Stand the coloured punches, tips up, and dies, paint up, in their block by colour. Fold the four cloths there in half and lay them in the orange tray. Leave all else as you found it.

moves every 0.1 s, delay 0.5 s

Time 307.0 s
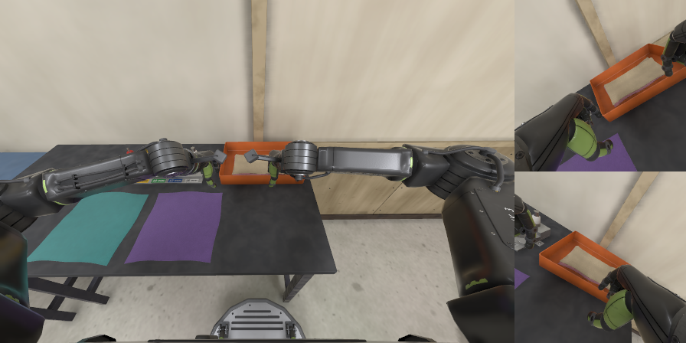C546 R509610340485599506500494600029t515516625i515577626m506544575r490540566l479539559e593561299 L461610340515599506500506400029t515483624i515423625m507457574r490460566l478461560e384567280 E500546

R471507485 L470507486
R470507485499500500500 L471507486498500500500
R471507485 L471507486498500501500
R471508486499501500500 L470508486
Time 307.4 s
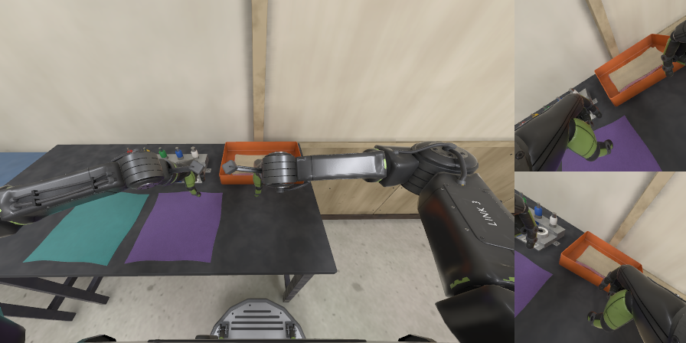C546 R497613333485599504500496600029t515516625i515577626m506544575r490540566l479539559e581563304 L448613334515599504500504400029t515483624i515423625m507457574r490460566l478461560e376566267 E500546

R471508486 L470508487499501500500
R472508485499500500500 L471508487
R472508485 L472509487499500500500
R474511487499500500500 L474512487498500500500
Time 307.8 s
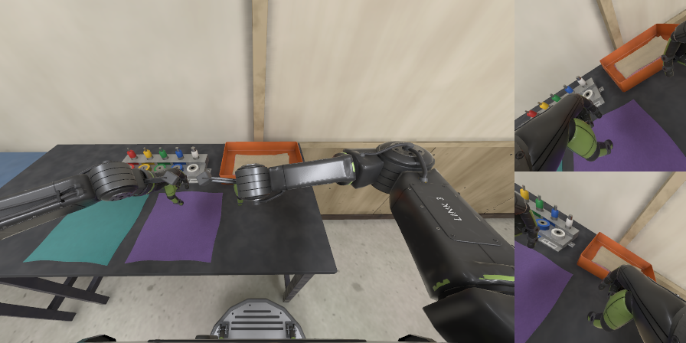C546 R482617327485599502500498600029t515516625i515577626m506544575r490540566l479539559e568566308 L434617327515599501499502400029t515483624i515423625m507457574r490460566l478461560e370564253 E500546

R476515489e475520495 L476514489
R479519490e478529492 L479518490
R482520490e481524492 L482521491
R488517493 L487518493
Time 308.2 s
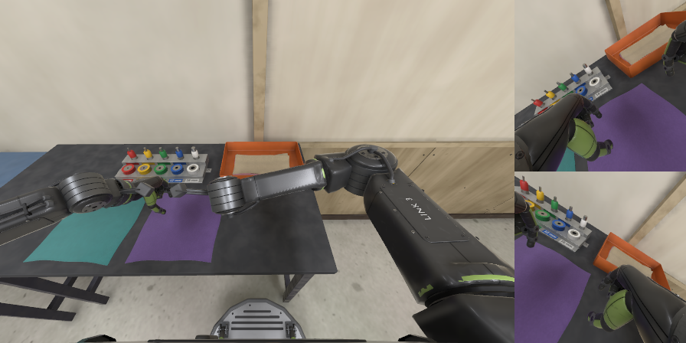C546 R470622321485599501500499600029t515516625i515577626m506544575r490540566l479539559e554569309 L421622321515599500499500400029t515483624i515423625m507457574r490460566l478461560e367560240 E500546

R493513496 L492513496
R497507497500500501500 L498507498
hold
R501499499
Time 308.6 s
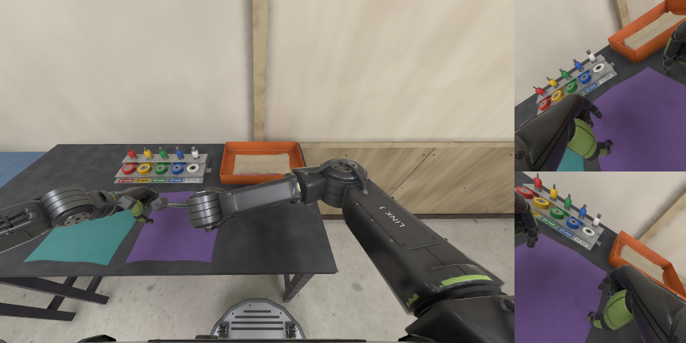C546 R462629317486599500501500600029t515516625i515577626m506544575r490540566l479539559e544578306 L413629318516599499499499400029t515483624i515423625m507457574r490460566l478461560e367558233 E500546

hold
hold
hold
hold
